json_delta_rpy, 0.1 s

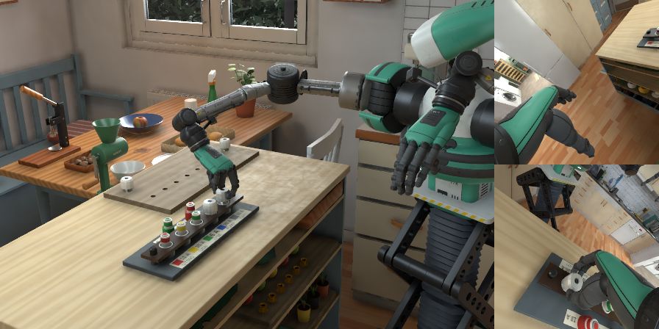R 475 -412 76, -2 -2 -100, -32 95 -1, 30, tips 16 24 124, 25 69 126, 6 69 125, -10 43 56, -22 42 51. L 443 171 298, 0 0 -100, -100 0 0, 96, tips 15 12 123, 21 -106 124, 4 -106 125, -13 -107 122, -28 -104 102. Base. Camera 1334 762 747, -58 -72 -38, -77 63 -2

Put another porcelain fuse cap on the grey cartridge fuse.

{"right": {"position": {"x": -0.3, "y": -0.1, "z": -0.1}, "rotation": {"roll": 0.1, "pitch": -0.1, "yaw": -11.1}, "grip": 0.16}}
